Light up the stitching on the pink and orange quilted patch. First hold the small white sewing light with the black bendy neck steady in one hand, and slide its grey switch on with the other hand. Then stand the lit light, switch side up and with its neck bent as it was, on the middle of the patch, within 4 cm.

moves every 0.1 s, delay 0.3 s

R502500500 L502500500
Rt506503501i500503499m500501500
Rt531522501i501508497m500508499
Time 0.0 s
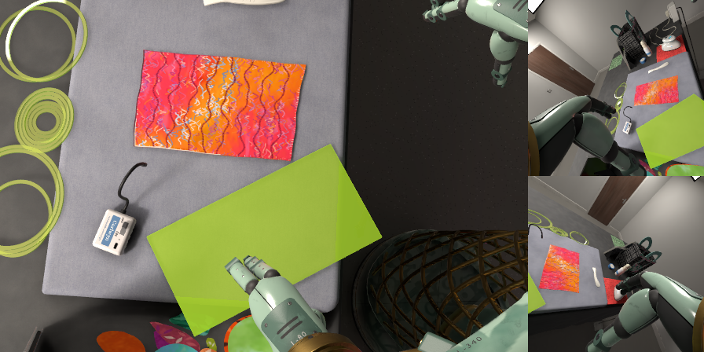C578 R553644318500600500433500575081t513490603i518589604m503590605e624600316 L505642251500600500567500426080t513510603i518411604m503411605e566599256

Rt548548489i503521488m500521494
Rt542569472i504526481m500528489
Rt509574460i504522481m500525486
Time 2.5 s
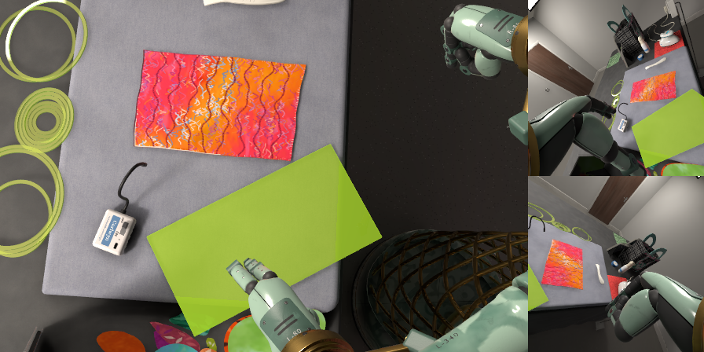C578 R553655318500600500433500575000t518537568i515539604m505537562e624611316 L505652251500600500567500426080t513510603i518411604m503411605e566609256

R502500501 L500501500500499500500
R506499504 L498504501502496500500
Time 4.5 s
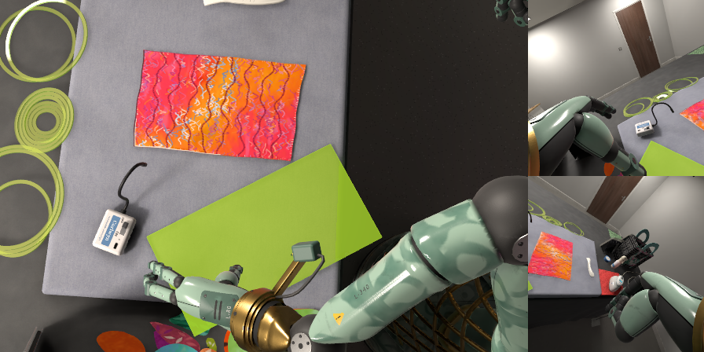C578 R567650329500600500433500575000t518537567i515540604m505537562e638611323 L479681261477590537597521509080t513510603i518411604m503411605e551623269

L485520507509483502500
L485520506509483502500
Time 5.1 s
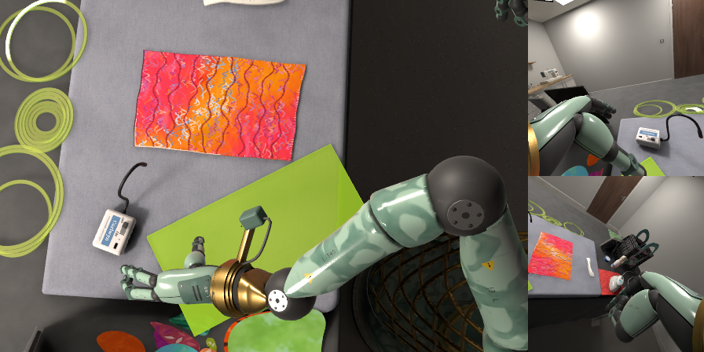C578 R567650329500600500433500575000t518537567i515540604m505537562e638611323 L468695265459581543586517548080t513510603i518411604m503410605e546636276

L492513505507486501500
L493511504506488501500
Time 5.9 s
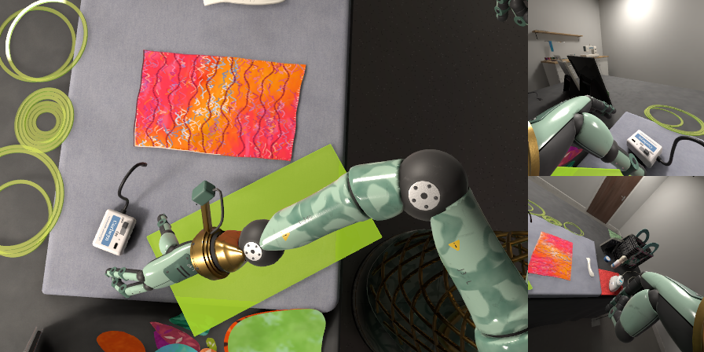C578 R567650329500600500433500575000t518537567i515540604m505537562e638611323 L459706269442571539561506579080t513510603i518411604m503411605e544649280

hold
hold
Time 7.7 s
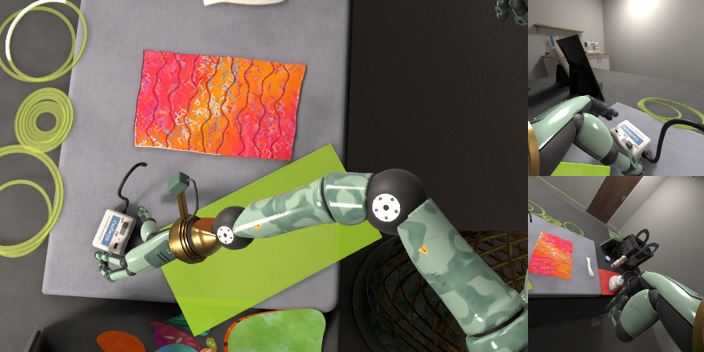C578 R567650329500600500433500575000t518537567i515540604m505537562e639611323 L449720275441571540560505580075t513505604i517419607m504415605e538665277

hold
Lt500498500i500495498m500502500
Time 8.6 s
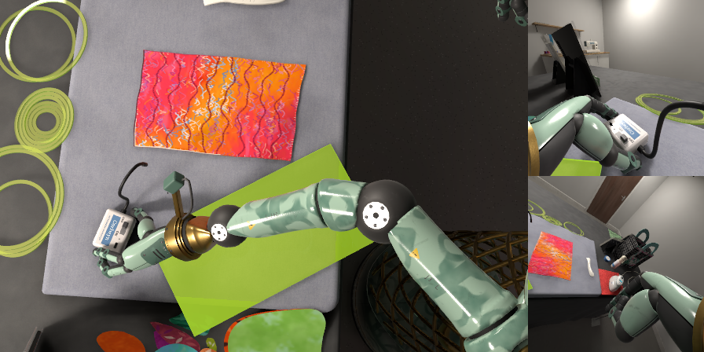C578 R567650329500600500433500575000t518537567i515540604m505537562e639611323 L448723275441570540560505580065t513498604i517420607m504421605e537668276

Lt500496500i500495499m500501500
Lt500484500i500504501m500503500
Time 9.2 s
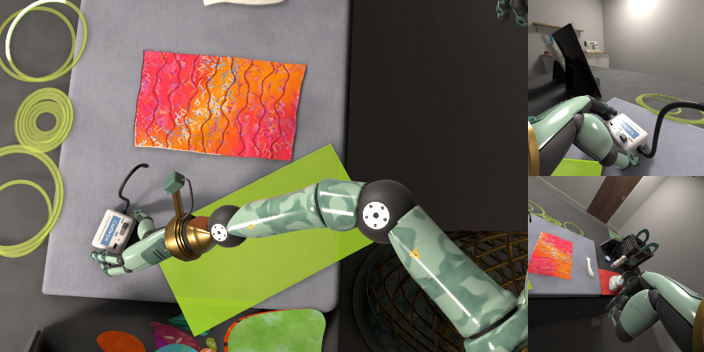C578 R567650329500600500433500575000t518537567i515540604m505537562e639611323 L448723275441570540560505580059t513492605i517418606m504423605e537668276

hold
hold
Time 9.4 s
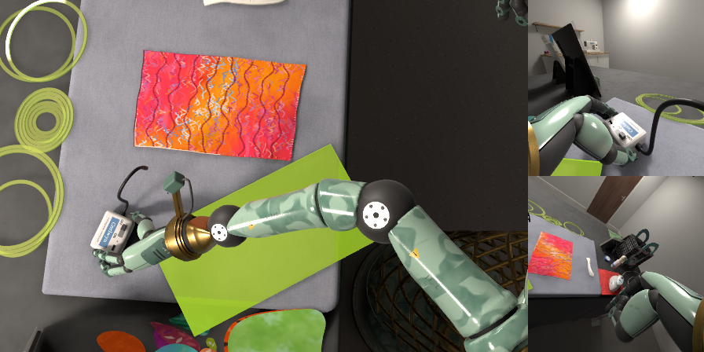C578 R567650329500600500433500575000t518537567i515540604m505537562e639611323 L448723275441570540560505580056t513491605i517420607m504423605e537668276

hold
R500502499500499501500e496504506 L502496500
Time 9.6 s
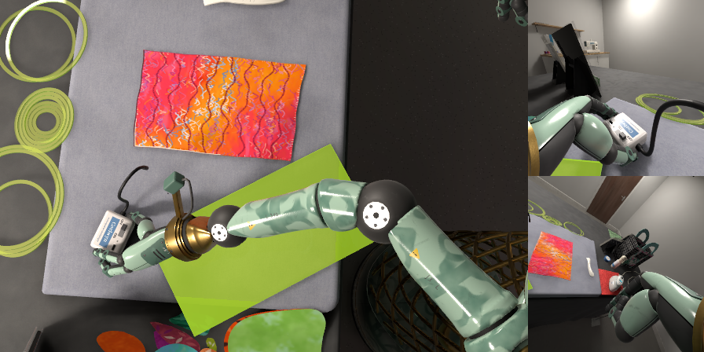C578 R567650329500600500433500575000t518537567i515540604m505537562e638611323 L448723275441570540560505580056t513491605i517421607m503424605e537668276

R497503498500498502500 L502493500
R495504498499497503500 L503490500
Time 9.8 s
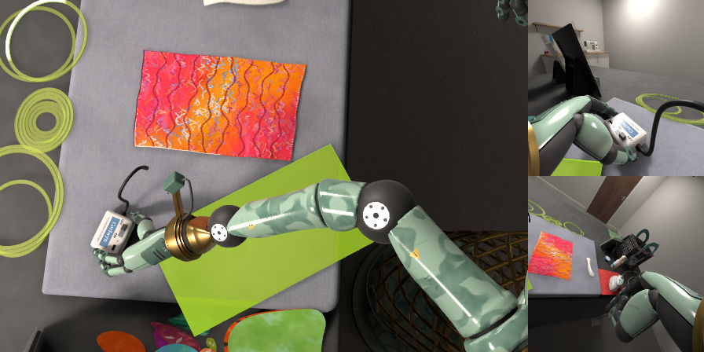C578 R567650329500600500433500575000t518537567i515540604m505537562e638611323 L448723275441571540560505580056t513491605i517421607m503424605e537668276

R494505498499496503500 L504489500500501500500
R493506498499495503500 L505488500500503500500
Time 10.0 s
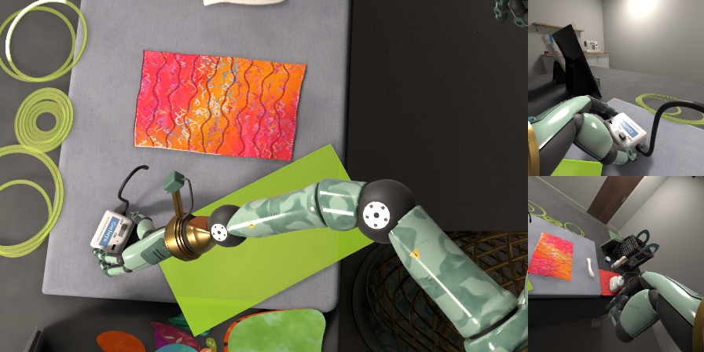C578 R566650329499600500432499574000t518537567i515540604m505537562e638611324 L448721275441571540560505580056t513491605i517421607m503424605e537667276

R492507498499495504500 L507488501500506500500
R491508497499494505500 L509489503500510500500
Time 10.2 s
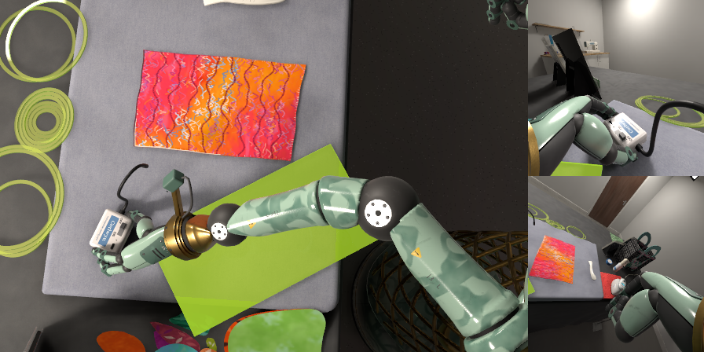C578 R564652329497600499430499572000t518537567i515540604m505537562e638612325 L449719276442571540561505579056t513491605i517421607m503424605e537664277

R490508497498494505500 L510489504500512500500
R488509497498494504500 L511489504500514500500e497485497
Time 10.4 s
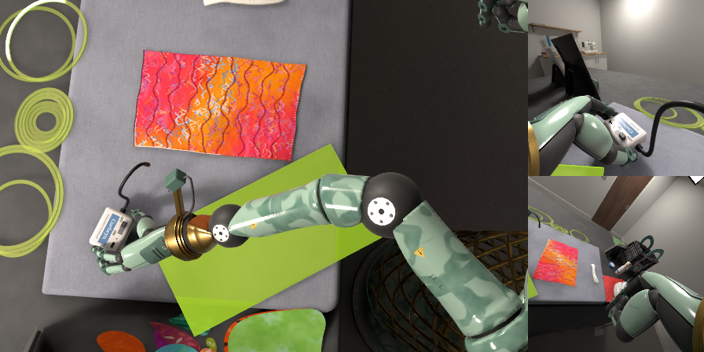C578 R562653328494600498427497569000t518537567i515540604m505537562e637613326 L450717276444571543564505576056t513491605i517421607m503424605e538661277

R487510496499493504500 L513490505500517500500
R486511496499493505500 L516492507500518500500
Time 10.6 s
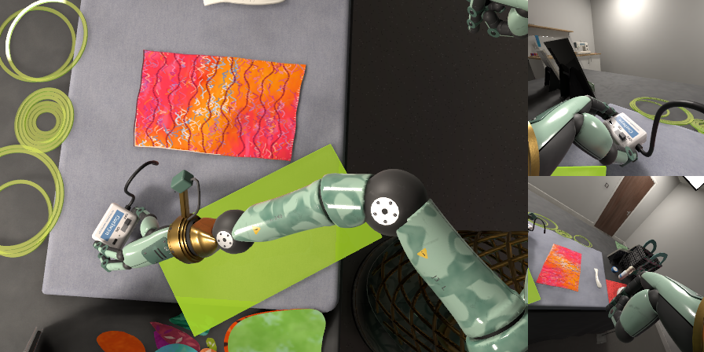C578 R559655327491600496424495565000t518537567i515540604m505537562e636614327 L452715277448571547571505570056t513491605i517421607m503424605e538656277

R485512496499493506500 L517494508501518500500
R485512496499494505500 L518495508501519500500
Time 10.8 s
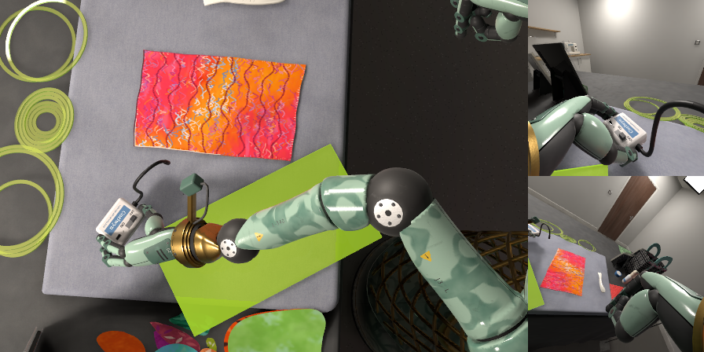C578 R555657327489599495421494561000t518537567i515540604m505537562e634615328 L454713278454571554579505561056t513491605i517421607m503424605e537653276

R485512496498494505500 L519495509500519500500
R485512496498493505500 L518496510500519500500
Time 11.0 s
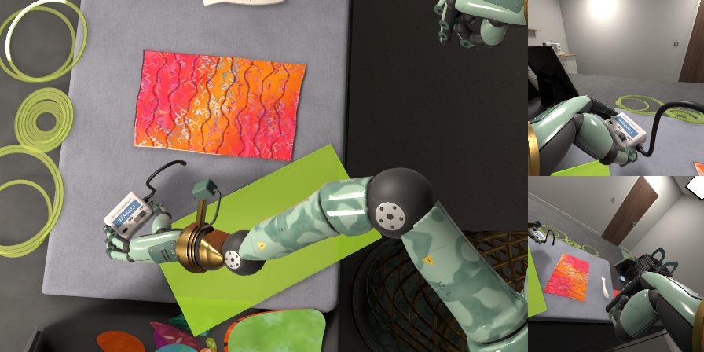C578 R552660326485599493418491557000t518537567i515540604m505537562e633616329 L458711281462571560587505549056t513491605i517421607m503424605e537650275

R485512496499493505500 L518497510500519500500e496500497
R485512496499494505500 L519497510500519500500
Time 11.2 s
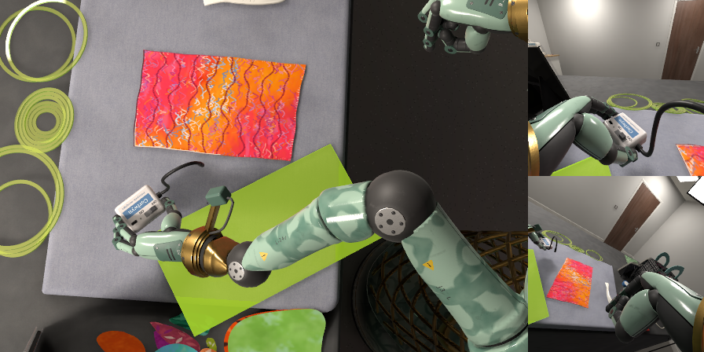C578 R548662325482598491416489553000t518537567i515540604m505537562e630617330 L462710283471571565593505536056t513491605i517421607m503424605e536647274

R485513495498494505500e486514508 L519498510500519500500
R486513495498493505500 L518499510501519500500
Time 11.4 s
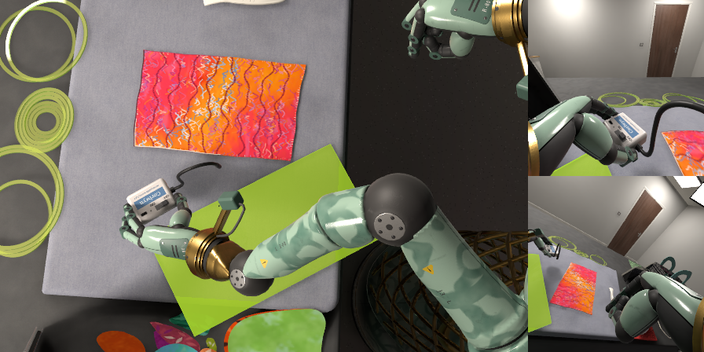C578 R544665324479597489414487549000t518537567i515540604m505537562e628619331 L466710285481571568597505522056t513491605i517421607m503424605e536647274

R486513495499493505500 L519499510500519500500
R486513495499494505500 L519499510500519500500
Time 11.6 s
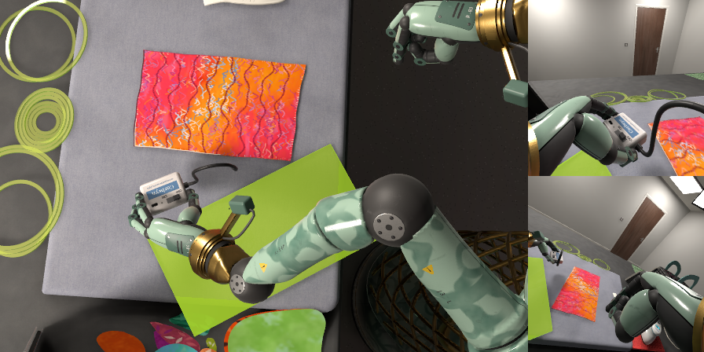C578 R540668323476596487412485545000t518537567i515540604m505537562e625621332 L470710288491571570600505508056t513491605i517421607m503424605e535647273

R486513495498494505500 L519499510500519500500
R486513495498494505500 L519499511500518500500
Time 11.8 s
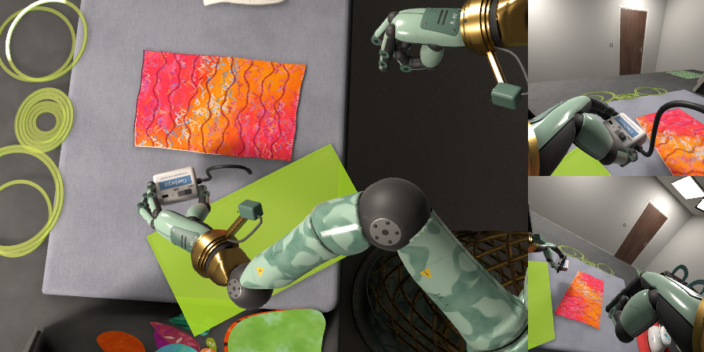C578 R536671321474595484410482540000t518537567i515540604m505537562e623624333 L474710290501571571600505493056t513491605i517421607m503424605e534646272

R487514495499494505500 L518499511500518500500
R487514495499493505500 L519500511501519500500
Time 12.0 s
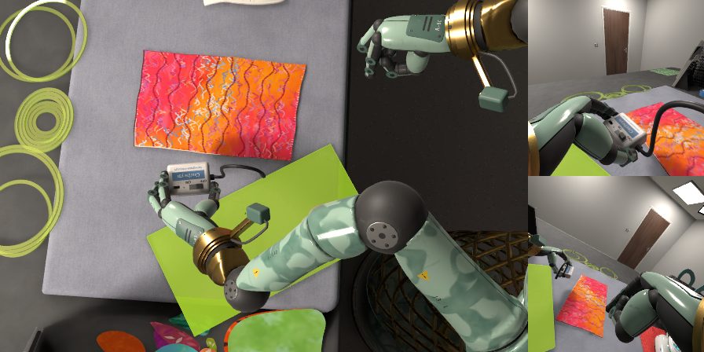C578 R532673320471594482409480536000t518537567i515540604m505537562e620626334 L478710293511571570598505479056t513491605i517421607m503424605e533647271

R487514494499493505500 L519500511501519500500e497510500
R487515494499494505500 L519500512500519500500
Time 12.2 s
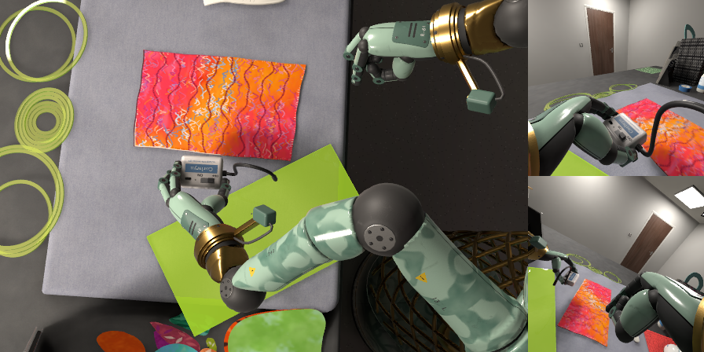C578 R529677319469593479408477532000t518537567i515540604m505537562e617629335 L482710295521571567594505466056t513491605i517421607m503424605e533647271

R488515494498494505500 L519500512500519500500
R490515494498494505500 L519500512500519500500
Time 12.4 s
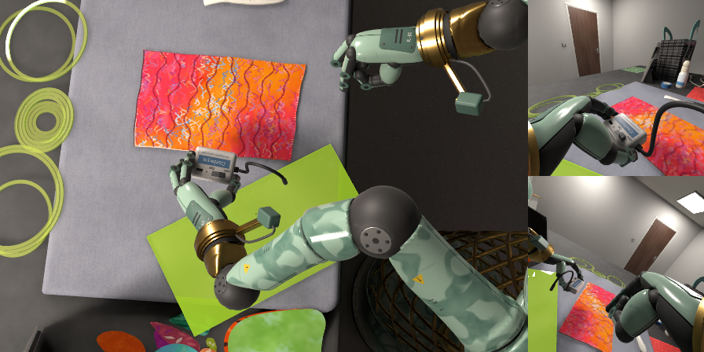C578 R525680318467592477407474527000t518537567i515540604m505537562e614632335 L486710298531570564588505453056t513491605i517421607m503424605e532649271

R491515494499494506500 L519500511500519500500
R492514493499493506500e488521501 L518500511500519500500t503473494i499513501
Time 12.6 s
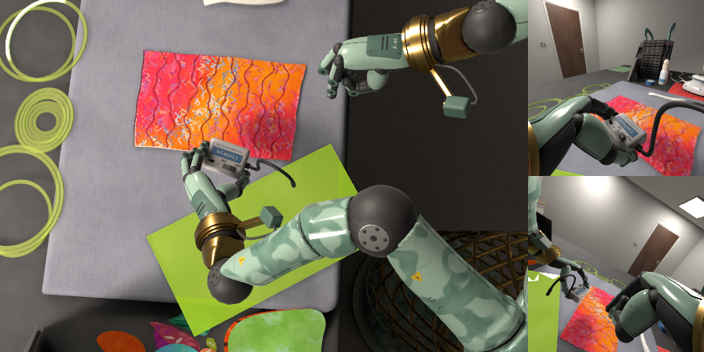C578 R522683317465590474407471523000t518537567i515540604m505537562e611636335 L490710301540571559580505440056t513491605i517421607m503424605e532650271

R493514493499493505500e488521500 L516500510500518500500
R494513493499494504500e492522501 L515500509501518500500
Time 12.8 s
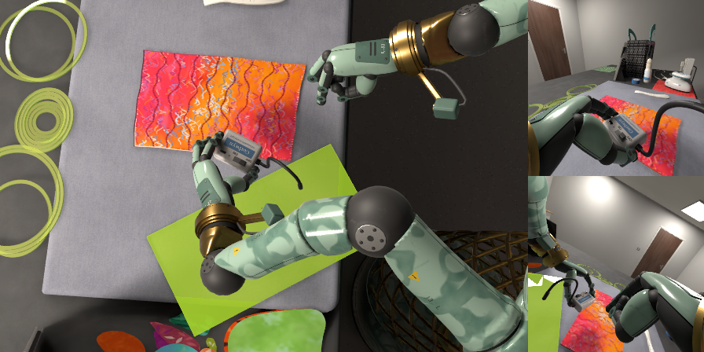C578 R519686316463588471407467519000t518537567i515540604m505537562e609640336 L494710303548571552570505429056t513491605i517421607m503424605e532651271

R496513492498494505500e493528503 L514500509501518500500
R497512492499494505500 L513500508500516500500
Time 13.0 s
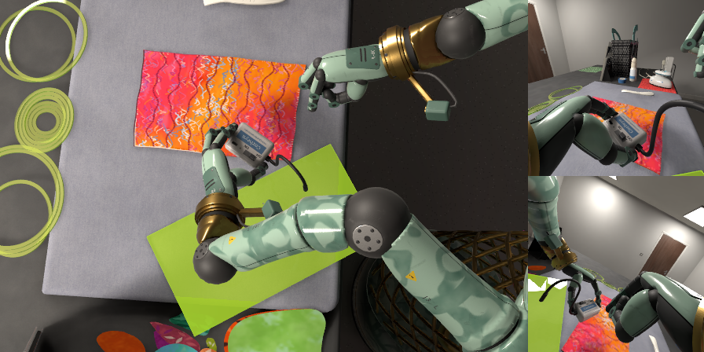C578 R517689314462587468408464514000t518537567i515540604m505537562e607644336 L497711305555571545560505420056t514491605i517421607m503424605e531653271

R499511493499494504500 L513500507500514501500
R500510494499495504500 L512500505500512500500t500474495
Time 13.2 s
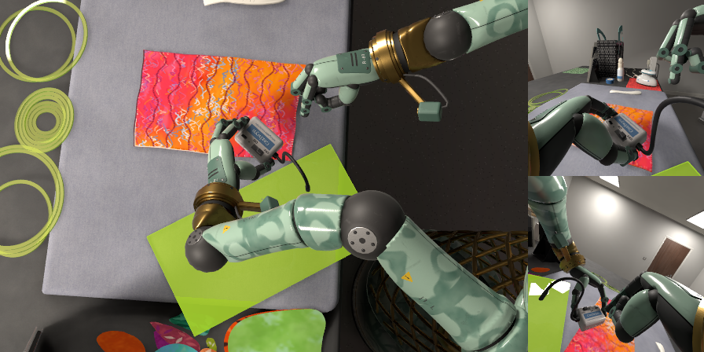C578 R515692313460585465408462511000t518537567i515540604m505537562e606649337 L500711307561570537548505412056t514491604i517421607m503424605e530656270

R501509495499496504500 L510499505500510500500
R501508494500496503500 L509499503501508500500
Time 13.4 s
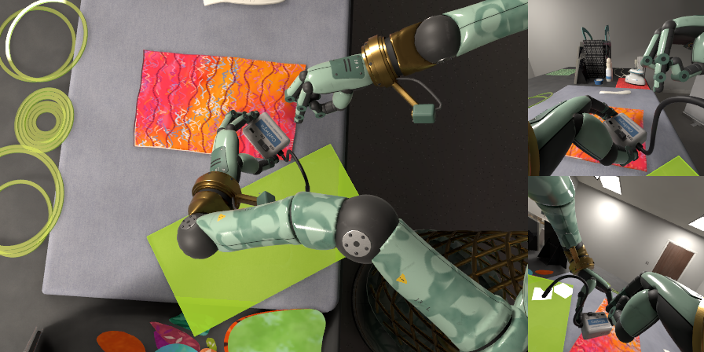C578 R513694312460583462409459507000t518537567i515540604m505537562e605656338 L502711309564571530538505407056t514491604i516421607m503424605e530658270

R501507494500497502500 L508499502501506500500
R502505495500497502500 L506500500500503500500
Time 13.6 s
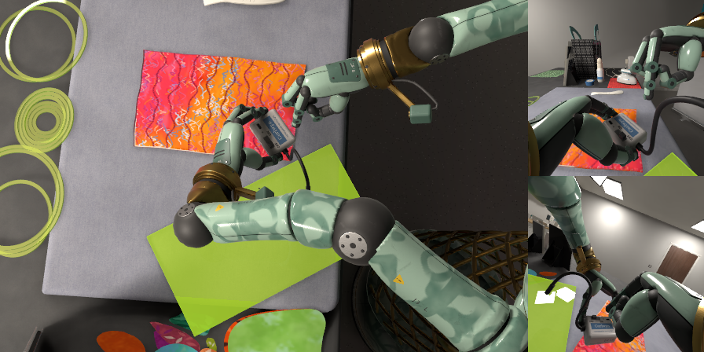C578 R513696311458582460410456505000t518537567i515540604m505537562e605662338 L504711310567571524530505405056t514491605i516421607m503424605e529660269

R503504496500498502500
hold
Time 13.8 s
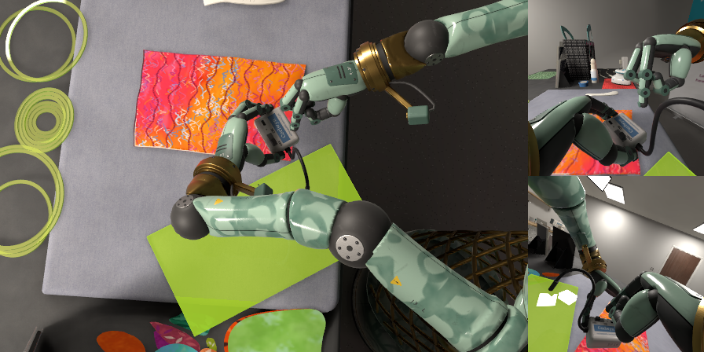C578 R512698310458581459411455502000t518537567i515540604m505537562e605666337 L505711311568570522525505403056t513491604i516421607m503424605e529661268

hold
hold
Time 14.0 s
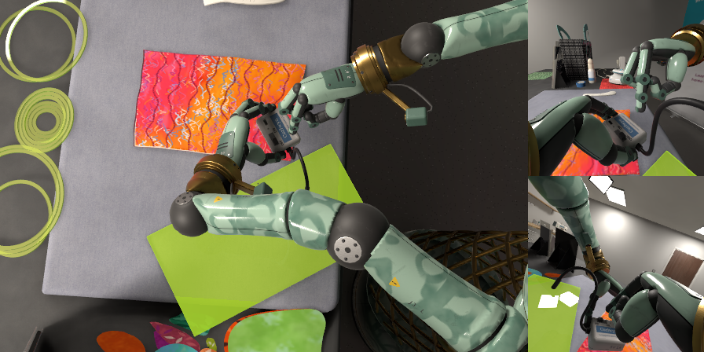C578 R512699310458580458411454501000t518537567i515540604m505537562e605669337 L505711311568570521524505403056t513491604i516421607m503424605e528661268

R503499498
hold
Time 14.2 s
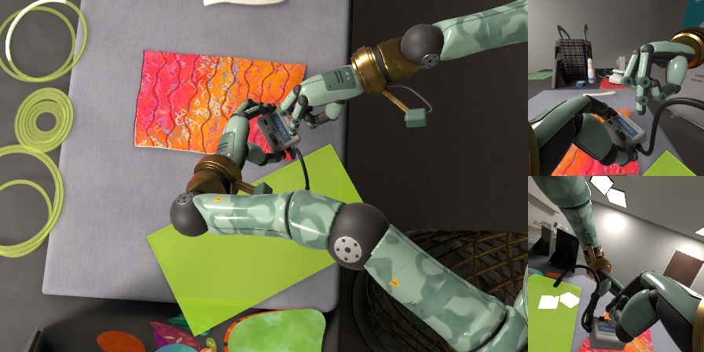C578 R512699310458580458411454501000t518537567i515540604m505537562e605669337 L506711311568570521525505403056t513491604i516421607m503424605e529661268

L504499499
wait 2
L504498498
Lt500474495i501513501m501515498
R503500498
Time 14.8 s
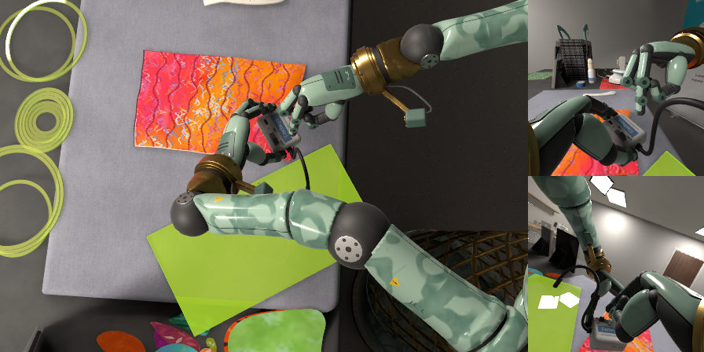C578 R512699310458580458411454501000t518537567i515540604m505537562e605669337 L506711311568570521525505403056t513491604i516421607m503424605e529661268

R499504495
R496508491
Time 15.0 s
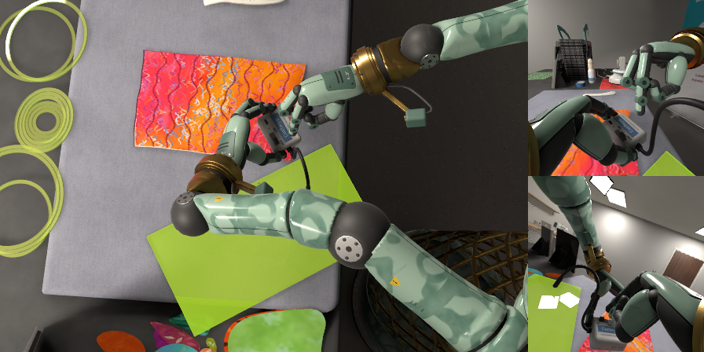C578 R512699310458580458411454501000t518537567i515540604m505537562e605669337 L506711311568570521525505403056t513491604i517421607m503424605e529661269

R495512490
R496513491
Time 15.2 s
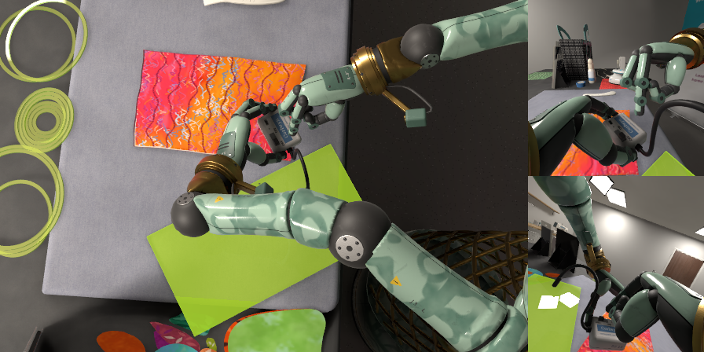C578 R512700310458580458411454501000t518537567i515540604m505537562e604670336 L506711311568570521525505403056t512491604i518421607m504424605e529661269

R498511493
R500508495
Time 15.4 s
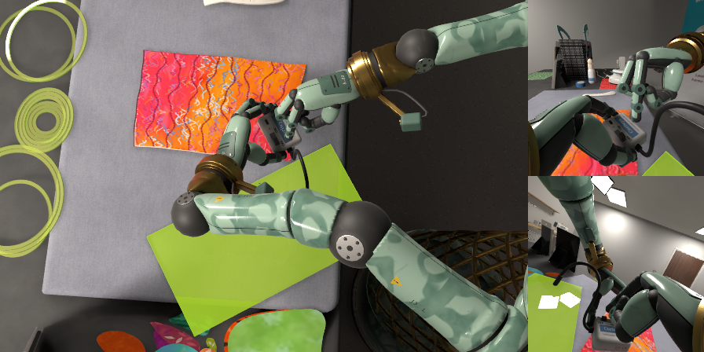C578 R510702308458580458411454501000t518537567i515540604m505537562e603672334 L506711311568570521525505403056t512491604i518421607m504424605e529661269

R502506497
R503503499
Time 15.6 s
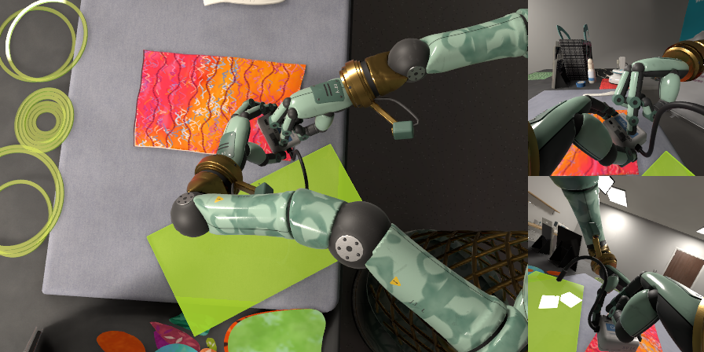C578 R508705306458580458411454501000t518537567i515540604m505537562e601674332 L506711311568570521525505403056t512491604i518421607m504424605e529661269

R503500500
R502500501i500499500
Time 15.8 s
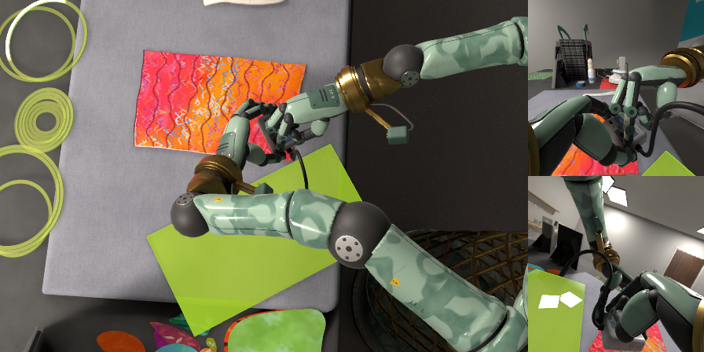C578 R508707306458580458411454501000t518537567i515540604m505537562e601676330 L506711311568570521525505403056t512491604i518421607m504424605e529661269

R501499502
R501499503
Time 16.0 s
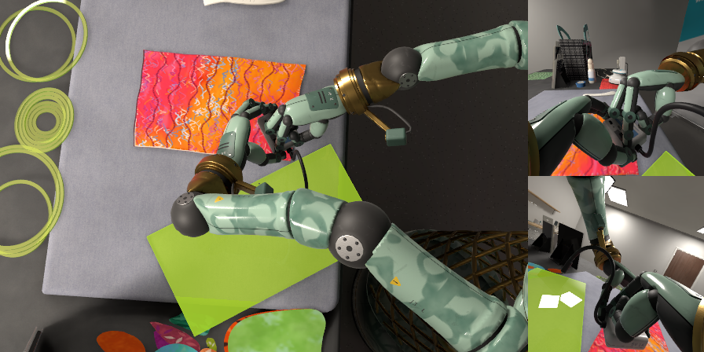C578 R507708306458580458411454501000t518537567i515540604m505537562e601676330 L506711311568570521525505403056t512491604i518421607m504424605e529661269

R501499504i499502500 Lt504474495i499513501
R501499505
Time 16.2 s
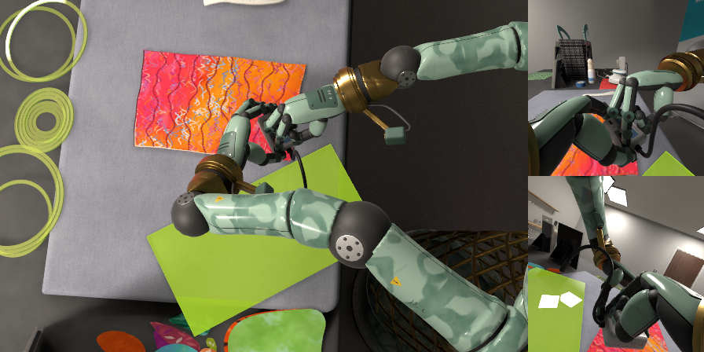C578 R507708306458580458411454501000t518537567i515539604m505537562e600677329 L506711311568570521525505403056t511491604i518421607m504424605e529661269

R502499503
R502499502
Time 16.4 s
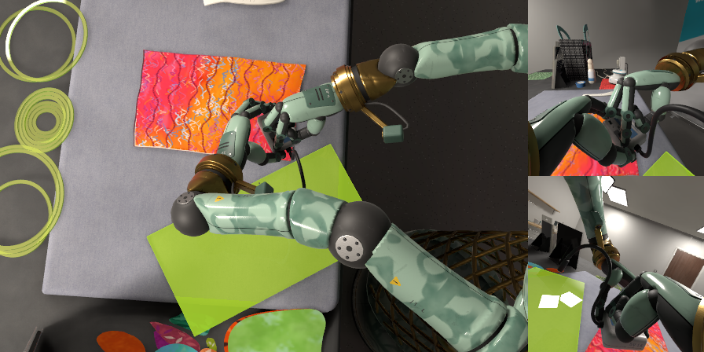C578 R506708307458580458411454501000t518537567i515538604m505537562e600677328 L506711311568570521525505403056t511491604i518421607m504423606e529661269

R502499503i499502501
R502499503i499505502
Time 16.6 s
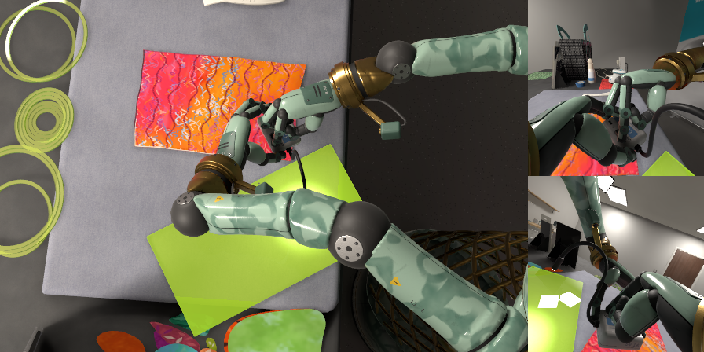C578 R506708308458580458411454501000t518537568i515538604m505537562e599678328 L506711311568570521525505403056t512491604i517421607m504423606e529661269

hold
R504499502
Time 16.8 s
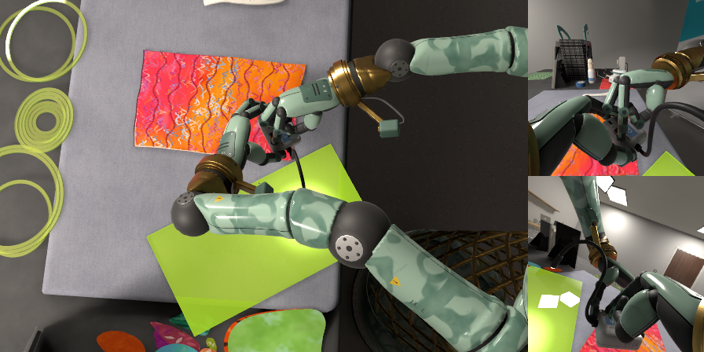C578 R505708309458580458411454501000t518536568i515537603m505537562e599678327 L506711311568570521525505403056t512490604i517420606m504423606e529661269

Lt504477495i500516501m500518497
Ri499506502
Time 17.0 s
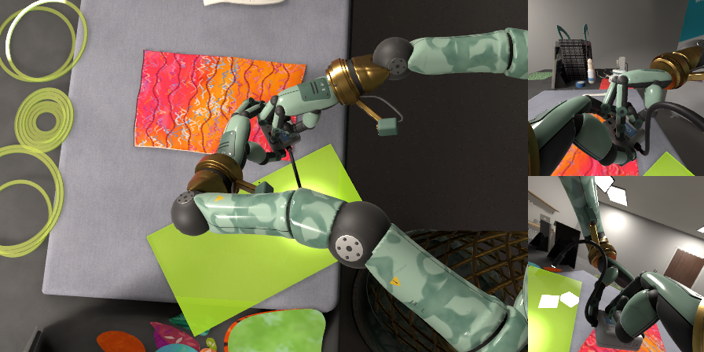C578 R505708309458580458411454501000t518536568i515537603m505537562e598678326 L506711311568570521525505403056t512489604i517419606m504422606e529661269

R505498501
R506492502i498507502
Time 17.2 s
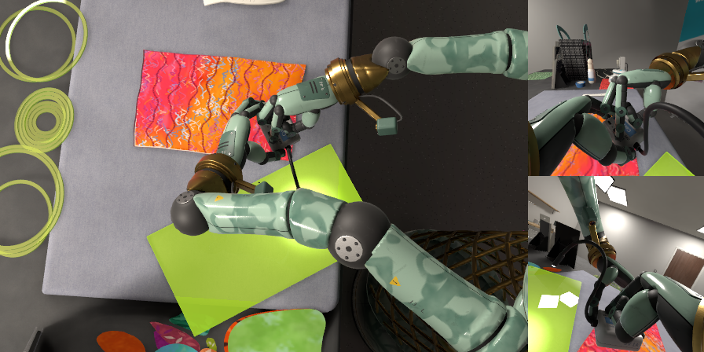C578 R505708309458580458411454500000t518537568i515537604m505537562e598678326 L506711311568570521525505403056t512489604i517419606m504422606e529661269

R509485503i498508502 L503499498
R513477504 L499499500500495500500
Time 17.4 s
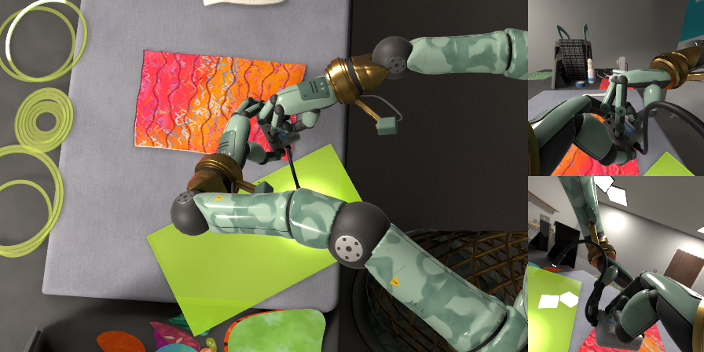C578 R505708309458580458411454501000t518537568i515537604m505537562e598678327 L506711311568570521525505403056t512489604i517419606m503422606e529661269

R518472503i499503501 L494498504500490500500
R523470502i500499500e518481521 L488497507500486501500t500475495i500514502m501515498
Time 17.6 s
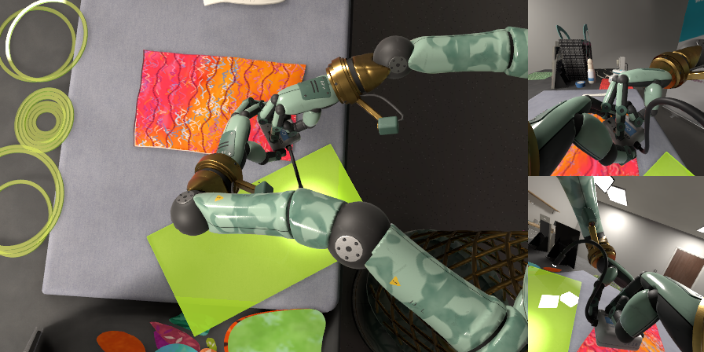C578 R505706310458580458411454501000t518537568i515539604m505537562e600676329 L506711311568570521524505403056t514489604i517419606m503422606e529661268

R527471500 L483497510500483501500
R528473496 L481498512500482500500
